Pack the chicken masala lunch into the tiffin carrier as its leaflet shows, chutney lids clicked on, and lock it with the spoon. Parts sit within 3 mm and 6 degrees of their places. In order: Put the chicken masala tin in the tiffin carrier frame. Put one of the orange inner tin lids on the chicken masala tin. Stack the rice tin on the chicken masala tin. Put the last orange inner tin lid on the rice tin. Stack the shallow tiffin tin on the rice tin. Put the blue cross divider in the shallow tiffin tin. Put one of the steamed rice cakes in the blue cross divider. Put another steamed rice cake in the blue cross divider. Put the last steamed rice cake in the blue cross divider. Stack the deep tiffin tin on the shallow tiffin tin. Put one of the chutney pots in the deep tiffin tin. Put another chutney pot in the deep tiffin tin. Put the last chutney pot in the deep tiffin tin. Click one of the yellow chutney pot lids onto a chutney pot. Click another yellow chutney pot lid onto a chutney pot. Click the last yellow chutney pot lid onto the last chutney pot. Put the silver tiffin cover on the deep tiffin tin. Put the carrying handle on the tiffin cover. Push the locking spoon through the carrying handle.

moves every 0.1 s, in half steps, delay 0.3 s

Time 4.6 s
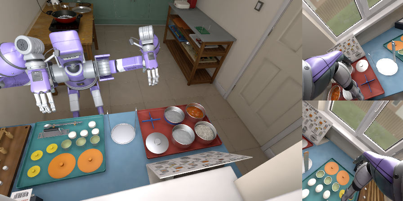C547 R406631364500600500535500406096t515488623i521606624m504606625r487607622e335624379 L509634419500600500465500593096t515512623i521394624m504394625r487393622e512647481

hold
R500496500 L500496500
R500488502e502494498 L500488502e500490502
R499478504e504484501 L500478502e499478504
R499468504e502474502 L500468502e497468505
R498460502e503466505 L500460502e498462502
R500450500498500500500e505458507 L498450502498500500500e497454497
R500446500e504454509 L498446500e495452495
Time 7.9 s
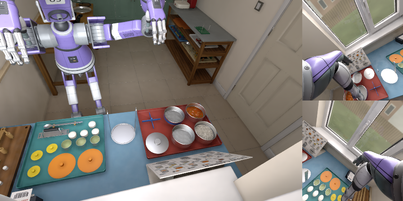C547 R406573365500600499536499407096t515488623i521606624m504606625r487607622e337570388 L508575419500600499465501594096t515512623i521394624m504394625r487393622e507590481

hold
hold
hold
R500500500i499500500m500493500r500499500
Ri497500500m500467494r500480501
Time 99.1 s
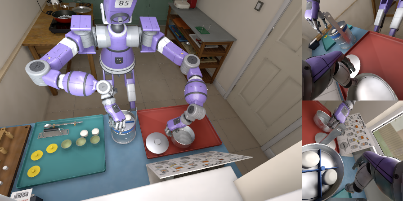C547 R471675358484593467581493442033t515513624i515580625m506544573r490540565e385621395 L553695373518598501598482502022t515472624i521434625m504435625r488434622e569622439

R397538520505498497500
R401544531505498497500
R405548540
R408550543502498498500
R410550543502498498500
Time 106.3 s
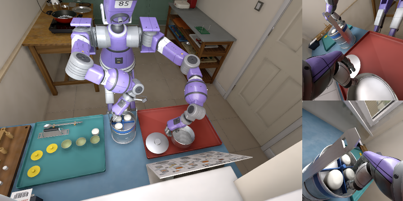C547 R469685385472596508444491417020t515522624i515569625m507545563r490542556e433604390 L553695373518598500598482502022t515472624i521434625m504435625r488434622e569622439

Rt500496500i500506500m500499504r500499504
Rm500498507r500499505
Rt500499500i500503500m500499508r500499505
R500488500t500501500m500500506r500499506
R500464500m500501504e494472501
R504444501500494500500t500497500i500504500e491458502
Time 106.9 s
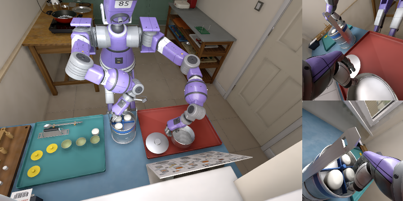C547 R469686385472596508445491417027t515517625i515575626m507544565r490541558e433604390 L553695373518598500598482502022t515472624i521434625m504435625r488434622e569622439

R512436503500486500500m500500502r500500502e493454505
R518440504500476500500r500500501e496454507
R520446501500466500500e496452509
R515458497500460500500e488458508
R508464494500458500500e476462505
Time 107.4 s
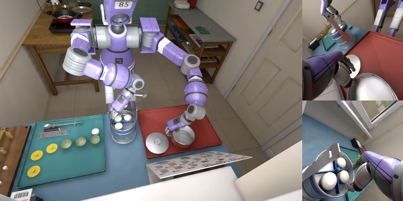C547 R470676385472596507448491415032t515515625i515580626m507544573r490540565e432597391 L553695373518598500598482502022t515472624i521434625m504435625r488434622e569622439

R494468488500460500500e459468501
R482470481500458500500
R467476476500458500500
R455480471500460500500
R447488470500460500500
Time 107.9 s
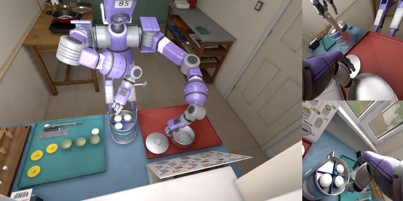C547 R473665384472596497479491403033t515514624i515580626m507543574r490540566e427586392 L553695373518598500598482502022t515472624i521434625m504435625r488434622e569622439

R444498469500460500500
R443508471500460500500e396496517
R445518471500460500500e397510520
R450532476502460500500e391540518
R453544481500458500500e391568520
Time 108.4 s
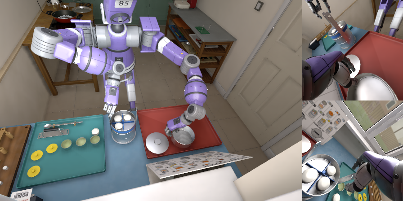C547 R462661376474596487516491402033t515514624i515580626m507543574r490540566e404582393 L553695373518598500598482502022t515472624i521434625m504435625r488434622e569622439

R456556488500458500500e391584526
R461558493500460500500e404584535 Le500500502
R463562500500460500500e414580542
R467564503498460498500e423574548
R465566508500458498500e435560551
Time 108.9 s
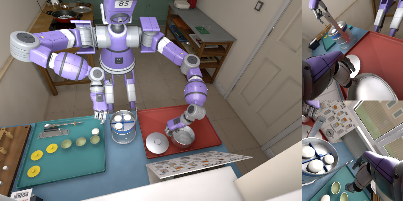C547 R450668370479596480547491412033t515514624i515580626m507543574r490540566e378593399 L553695373518598500598482502022t515472624i521434625m504435625r488434622e569622439

R464564512500458500500e443546551
R465566517500460500500e452538547
R469568520500462498500
R474564517500466498500
R481558512500476500500e488528518
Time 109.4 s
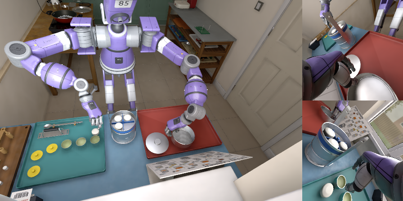C547 R441686371489596473578492438033t515514624i515581626m507543574r490540566e359610410 L553695373518598500598482502022t515472624i521434625m504435625r488434622e569622439

R490542508500486500500e494520509
Re499512504
R500504500
hold
hold
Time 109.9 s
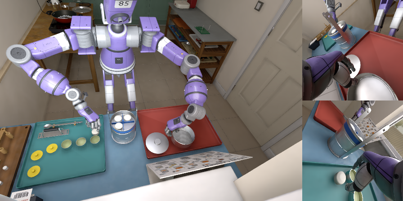C547 R435700375496596471591492458033t515514624i515581626m507543574r490540566e354617417 L553695373518598500598482502022t515472624i521434625m504435625r488434622e569622439

R500522500
R502542500502500500500t500504500i500497500
R502552500t500506500i500495500
R500546498i500495500
R500530500t500505500i500494500
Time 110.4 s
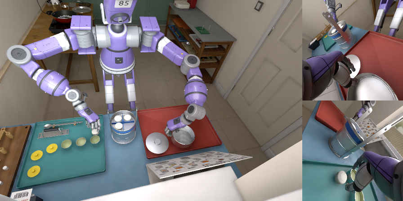C547 R435703375496596471591491460033t515514624i515581626m507543574r490540566e354618417 L553695373518598500598482502022t515472624i521434625m504435625r488434622e569622439

Rt500504500i500494500
Rt500504500i500494500
Rt500502499i500496499
Rt500506498i501493498m500500498r500500498
Rt501508498i502492498m500500497r500500497
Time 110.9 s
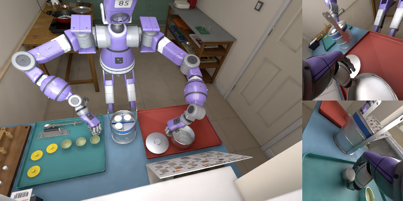C547 R435712375496596472591492460023t515520625i515573626m507543574r490540566e357624415 L553695373518598500598482502022t515472624i521434625m504435625r488434622e569622439

R500496500t501509499i501492499m500500497r500500497
R500474500500498500500m500500497r500500497
R500448498500496500500m500500497r500500497
R507418497500492500500m500500497r500500497
R511398498500486500500m500500497r500500497
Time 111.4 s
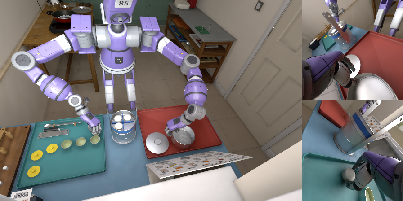C547 R435711375496596472591492460021t515521624i515571625m507543571r490540563e357624415 L553695373518598500598482502022t515472624i521434625m504435625r488434622e569622439

R517388498500482500500m500500497r500501497e485436511
R521388497500480500500t500509498i501491498m500500497e487448513
R526384496502476500500e491456510
R530386497502474500500m500501498r500501498e500454502
R534388495502470500500e507456495
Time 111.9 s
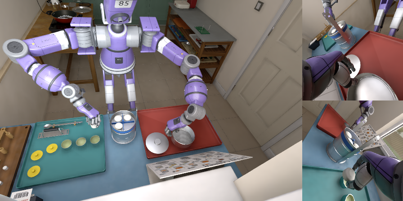C547 R438688374499596471595491470020t515522624i515571625m507543566r490541558e353611417 L553695373518598501598482502022t515472624i521434625m504435625r488434622e569622439

R538390494500468500500e517452489
R545398494500466500500m500501498r500501499
R550408495500462500500
R554426496500460500500
R556448496502460500500
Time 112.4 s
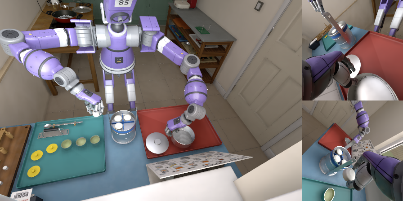C547 R446659373506596472599492494019t515523624i515570625m507544564r490542556e354599418 L553695373518598501598482502022t515472624i521434625m504435625r488434622e568622439

R558474497502460498500
R556494496500460498500
R555516494500460500500
R553530494500460500500e560520454
R554546496500460500500e566528456
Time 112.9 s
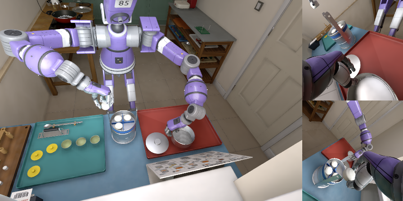C547 R461645372516596477595491529019t515523624i515570625m507545562r490543555e364594408 L553695373518598500598482502022t515472624i521434625m504435625r488434622e569622439

R554554496498460498500e569532458
R554558498498460498500e570538463
R553564500498460500500
R552570504500462500500
R549566503500466500500
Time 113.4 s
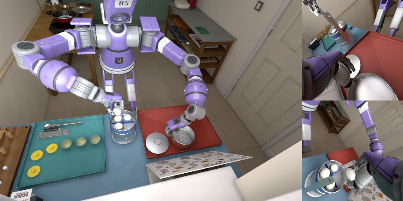C547 R475655371524596483579491560019t515523624i515570625m507545562r490543555e380600396 L553695373518598500598482502022t515472624i521434625m504435625r488434622e569622439

R534560504500474500500
R522548501498482500500
R510534500498490500500
R504522501
R500510500
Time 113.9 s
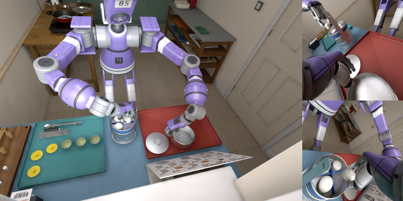C547 R486670372527596491559491580019t515523624i515570625m507545562r490543555e399612389 L553695373518598500598482502022t515472624i521434625m504435625r488434622e569622439

Re502492498
hold
hold
hold
hold
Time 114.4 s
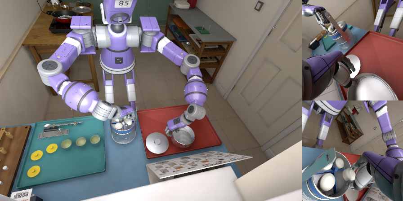C547 R488675372528596492556491583019t515523624i515570625m507545562r490543555e402615389 L553695373518598500598482502022t515472624i521434625m504435625r488434622e569622439

hold
R502512500500500502500 L500520500
R502524500 L500540500t500498500i500503500m500502500r500503500
R502536500 L500550500t500495500i500505500m500504500r500505500
R500540498 L500544500m500504500r500505500
R500536500 L500528500t500496500i500505500m500504500r500505500
R500528500500498500500t500506499i501494499 Lt500496500i500505500m500505500r500505500
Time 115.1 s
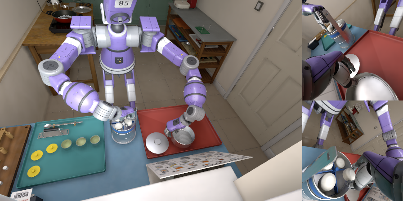C547 R488677373527596491556492583019t515523624i515570625m507545562r490543555e402615389 L553699373518598501598482502021t515471624i521435625m504435625r488435622e568624439

R500518500t500502500i500498500 Lt500496500i500505500r500505500
R500510500t500499500i500501500 Lt500496500i500505500m500505500r500505500
Rt500499500i500501500 Lt500496500i500505500m500505500r500505500
Rt500498500i500502500 Lt500496500i500506500m500505500r500504500
Rt500498500i500502500 Lt499500500i500502499m500502500r500503500
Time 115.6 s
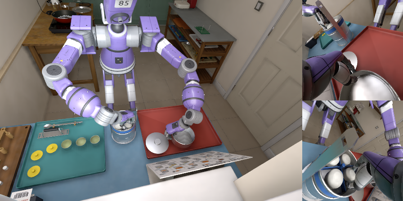C547 R488685372527596492555492583019t515523624i515570625m507545562r490543555e404621389 L553705373518598501598482502008t515465624i521442626m504441625r488443622e566628438

Rt500497500i500503500 Lt501487495i500509496m500503498r500504500
Lt503473487i499516492m500506496r500503500
Ri500502500m500499502r500499502 Lt505462479i498519489m501509495
Rm500499506r500499505 Lt505464481i498520489m501508496
Rt500499500r500498508 L498498500i497522489m501510495r500502500
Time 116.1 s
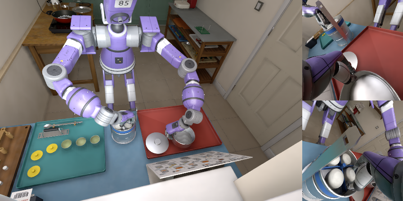C547 R488686372527596492555492583024t515520624i515573625m507545562r490543555e404621389 L553705373518598500598482502001t515463625i521447626m504447626r488449622e566628438

Rm500500506r500498506 L498492500
Ri500501500m499500506r500499505 L500484500
L500474500e510480502
Rm500500503r500500502 L500470500i498523488r501505497e509478504
L500478500e505486503
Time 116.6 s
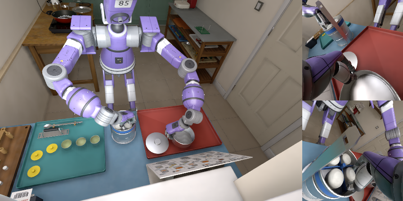C547 R488686372527596492555492583027t515518624i515575625m507544569r490541563e404621389 L553705373517598500598483502000t516460624i521447626m505447624r488452622e566628438

Rm500500501r500500501 L500490500e502494500
hold
hold
R500476500 L493480505500502500500
R498456500500502500500t500497500i500503500e490470498 L482462514500506500500
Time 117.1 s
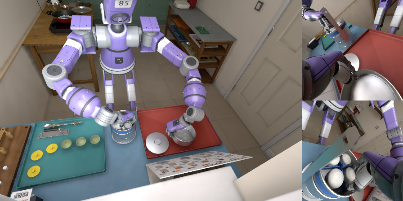C547 R488686372527596492555492583027t515518624i515576625m506544573r490540566e404621389 L553700373517598500598483502000t516460624i521447626m505448624r488454621e568624438

R493448494500506500500t500491500i500508500e484462498 L460450530500510500500
R482458488500514500500t500490500i500509500 L439452543500514500500t504465481i498524488m500509496r500501500
R465466475500524500500 L422452554500518500500
R448476466498532502500 L415454558502520498500
R436488459498536502500 L412458562502520498500e514474520
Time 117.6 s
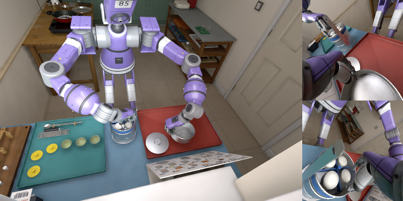C547 R487679372527596491556492582032t515515624i515580625m506544574r490540566e402616389 L549694376517598500598483498000t516460624i520447626m505448624r488455621e571621441

R431496460498538500500 L414460560502520500500e508476510
R429502461498538500500 L414460560502520500500e503476503
R426508467498540502500 L412458560502520500500
R424512472498540502500e438488529 L412458560502520500500
R423516476498540502500 L412460560502522500500
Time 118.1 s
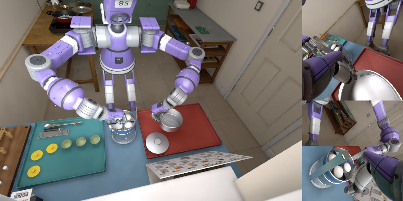C547 R474674363523596483577493564043t515507624i515586625m506544574r490540566e388612393 L528682391518598497597482482000t516460624i522447626m505448625r488454621e575614447

R420520482498540502500 L410462560502522500500
R419524486500538502500 L407462557500520500500
R418528489500538502500e446494541 L406464554502520500500e466480453
R420528492498538502500e450490540 L405468548502522500500e455478445
R417530495497540503500 L401470537502526500500e441480433
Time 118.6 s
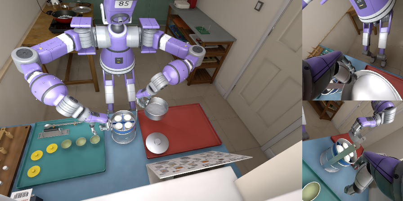C547 R455677356514596474594495533043t515507624i515586625m506544574r490540566e371609401 L506672406517598494592482464000t516460624i522447626m505448625r488454621e574610444

R414532499499540504500 L396474525500528500500e425486425
R414532499500540502500 L398480505500528500500e413490425
R416532499500538502500e458512548 L409492485500528500500e409498432
R414534499499540504500e461518546 L426504465502526500500e420508447
R416532497499540504500e465520547 L447512453500524500500e429514459
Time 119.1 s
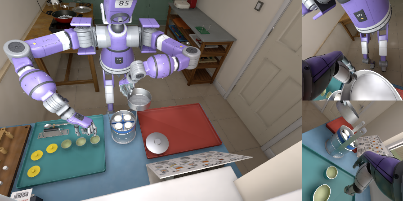C547 R433684354502595470600497499043t515507624i515586625m506544574r490540566e358608411 L481664417516598491582482446000t516460624i522447626m505448625r488454621e560605429

R423536497500538502500e473516539 L472518453500520500500e452514475
R429540498500534502500e481514529 L488518462500514500500
R449536497500526502500 L498514473498508500500
R467536499500518502500 L500510482498506500500
R486522499500510502500
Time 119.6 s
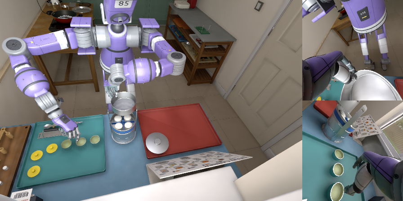C547 R411693354490595471594499465043t515507624i515586625m506544574r490540566e349612423 L464665409514598489568483429000t516460624i522447626m505448625r487454621e541607416

Lt503465481i497524487m500509495r501502499
L500500500
hold
R500504500 L501500496498500502500
R502522500 L503500476495500503500
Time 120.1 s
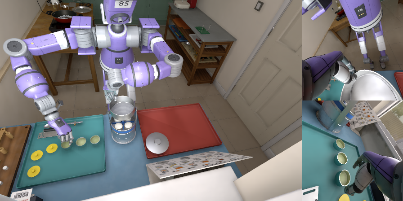C547 R403700354485595473588500452043t515507624i515586625m506544574r490540566e348614425 L464668405513598488564482425000t516460624i522447626m505448625r488454621e539609415

R502540500t500504500i500497500 L506500454493500503500
R502550500t500507500i500495500 L509502445
R502548500i500495500 L508504446
R500530500t500504500i500495500 L507504461
Rt500504500i500495500 L504504474e494498499
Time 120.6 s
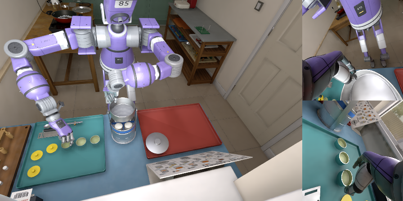C547 R403704354485595473588500452042t515508624i515585625m506544574r490540566e349615423 L464668400511598485565482426000t516460624i521447626m504448624r488454621e539610415

Rt500498500i500495500 L502506490e498496500
Rt501502500i501497500 L501510496498498500500
Rt501508500i501493500m500500497r500500497 L500512500
Rt501510499i501494499 L500510500500500500500t501473487i498519491m500506497r500501499
Rt500511499i500492499m500500497r500500497 L500508500t500490497i499507498m500502499r500501500
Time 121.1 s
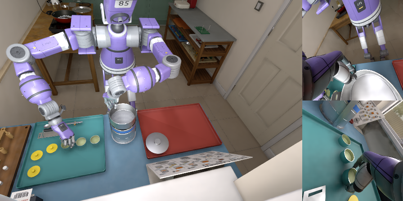C547 R403710354485595473588500452033t515513624i515579625m506544574r490540566e351618421 L466669391511598485565481426000t516460624i521447626m504448624r488454621e536611414

Ri500491499m500500497r500500497 L500504500t500501500i500499500m500499500r500499500
Ri501490499m500500497r500500497 Lt500501500i499499500m500499500r500499500
Rm500500497r500500497 Lt500501500i500498500m500498500r500498500
Rm500500497r500500497 Lt500501500i500498500m500498500r500497500
Lt500505499i500493499m500494500r500492500
